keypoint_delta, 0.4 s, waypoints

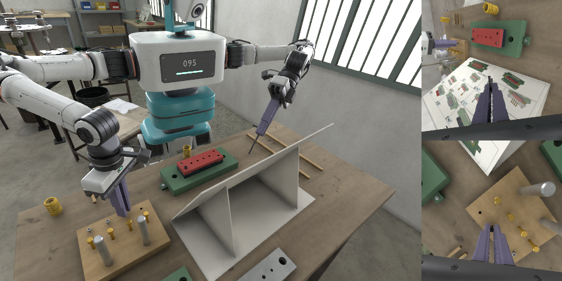R -213 488 360, 0 100 0, -23 0 -97, 9. L 175 364 577, -44 71 -55, 44 71 55, 4. Base. Camera 539, 2 58 82, 100 -4 0

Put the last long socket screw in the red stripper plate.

R505468505495499493504499508 L500500500498497498502503503 B500500500
